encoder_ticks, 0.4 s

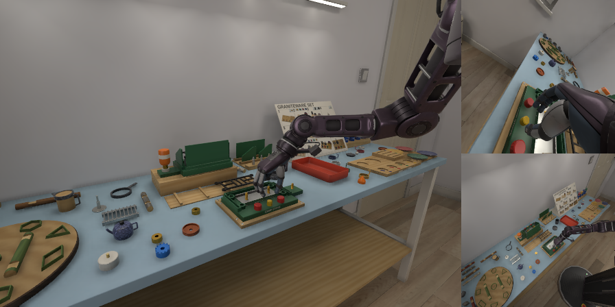R joints 6 36 -27 99 50 -54 -27, 413 -145 67, -1 0 -100, 65 76 0, 30, tips 13 19 105, 20 62 105, 5 61 105, -8 34 55, -18 33 50. Torso joints 802. Base. Camera 175 391 355, 55 -79 -29, -82 -57 -1
2115,2452,1740,3180,2620,1428,1738,30,13,19,105,20,62,105,5,61,105,-8,34,55,-18,33,50,802,0,0,2048

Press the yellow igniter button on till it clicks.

2113,2452,1740,3179,2620,1430,1737,24,12,21,105,20,59,105,5,58,105,-9,34,56,-18,33,50,802,0,0,2048
